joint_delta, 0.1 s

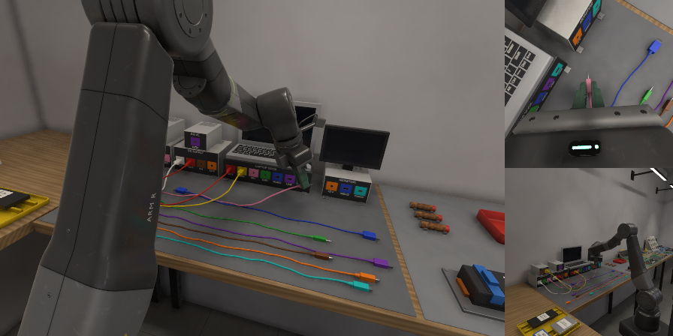R joints -11 33 79 -24 53 60, 658 -17 74, 35 -26 -90, -60 -80 0, 9. Torso joints 312. Base. Camera 27 -227 392, 79 46 -40, 53 -85 6

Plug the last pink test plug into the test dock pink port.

R476479528521464427491 B500500500
